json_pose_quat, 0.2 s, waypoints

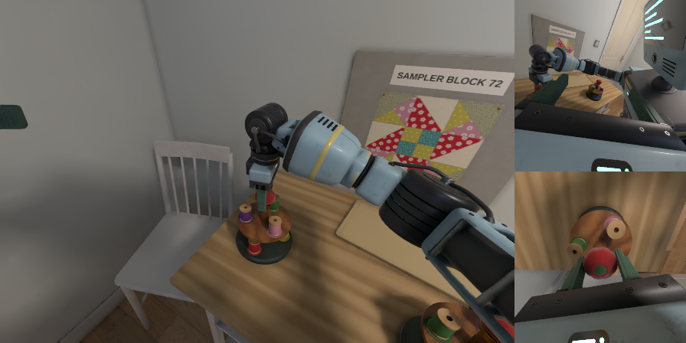R 621 -135 961, 1 -1 -100, -87 49 -1, 53. L 374 163 1277, -5 -100 -7, -99 4 12, 110. Base. Camera 197 -19 1339, 81 -18 -55, -22 -98 0
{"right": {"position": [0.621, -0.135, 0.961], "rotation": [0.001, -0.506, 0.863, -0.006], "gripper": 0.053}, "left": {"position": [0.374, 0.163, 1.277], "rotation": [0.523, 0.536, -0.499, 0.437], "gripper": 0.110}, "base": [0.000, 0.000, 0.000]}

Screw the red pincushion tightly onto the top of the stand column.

{"right": {"position": [0.621, -0.134, 0.961], "rotation": [0.005, -0.581, 0.814, -0.009], "gripper": 0.065}}
